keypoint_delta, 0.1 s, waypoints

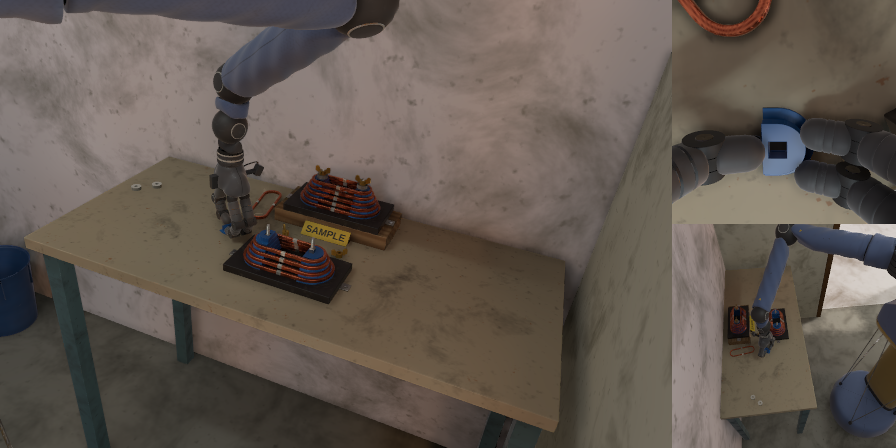R -195 696 1117, 0 100 1, 59 1 -81, 20, tips 0 -24 159, 15 20 160, -15 18 160. Base. Camera 702, 4 51 86, 100 -9 0

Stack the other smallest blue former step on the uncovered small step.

R501487500508500488490500513t500507497i500494498m500495498 B500500500
